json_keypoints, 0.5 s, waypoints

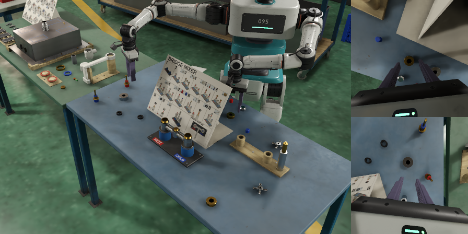R 257 -647 117, 0 0 -100, -83 -56 0, 43. L 374 -113 54, 0 0 -100, -13 -99 0, 66. Base. Camera 1930 -146 1168, -79 -13 -61, -16 99 0
{"right": {"points": [256.0, -647.4, 237.0, 282.8, -629.8, 117.1, 230.3, -664.8, 116.9]}, "left": {"points": [373.6, -112.2, 173.9, 368.3, -155.2, 54.1, 379.5, -70.4, 53.7]}, "base": [0.0, 0.0, 0.000]}

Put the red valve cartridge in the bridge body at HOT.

{"right": {"points": [181.8, -700.9, 219.5, 210.6, -689.3, 99.3, 152.2, -713.3, 99.6]}, "left": {"points": [373.6, -112.1, 173.9, 368.3, -155.0, 54.1, 379.5, -70.2, 53.8]}}
